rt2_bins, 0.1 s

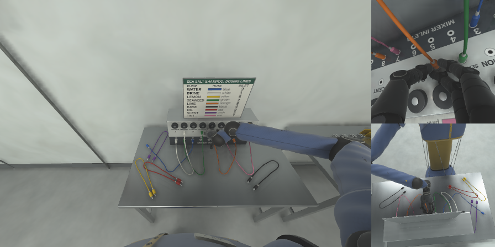R 774 -219 1041, 75 -9 -65, 32 92 24, 0, tips 0 -12 176, 15 18 178, -15 1 175. Base. Camera 139 -9 1748, 73 -1 -68, -1 -100 0

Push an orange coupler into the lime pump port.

0 130 127 127 128 128 128 255 128 129 128 128 127 127 128 127 127 128 128 128
